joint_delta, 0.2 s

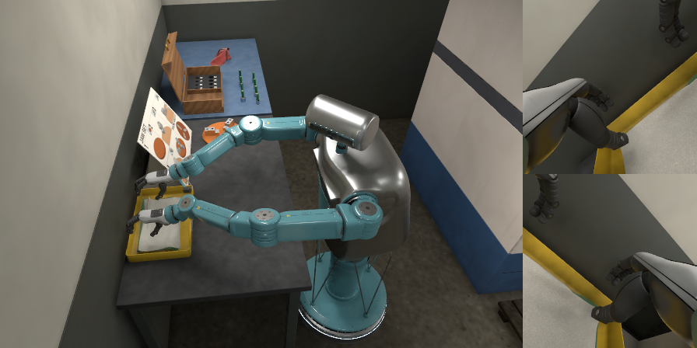R joints 104 12 -100 50 -146 39 -107, 831 -108 80, 50 1 -87, 87 1 50, 57, tips 15 10 124, 21 83 125, 4 83 126. L joints 106 5 -107 45 37 -39 78, 830 72 78, 50 0 -87, -87 0 -50, 58, tips 15 -10 124, 21 -84 126, 4 -83 125. Torso joints 183. Base. Camera 487 930 1089, -7 -74 -67, -99 11 -1

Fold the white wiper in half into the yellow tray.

R536539505590553563475499t500500501i500500500m500500500 L545540498598554443485499t500499500i500500500m500500500
